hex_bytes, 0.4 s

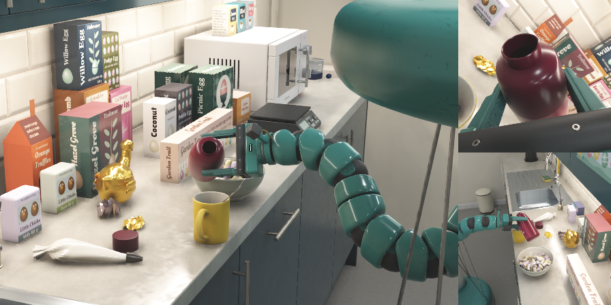R -38 473 1561, -94 19 28, -2 -86 52, 72. Camera 642, 1 29 96, 100 -2 0

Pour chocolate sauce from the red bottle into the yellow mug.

7C97AB8066EF7FD561651
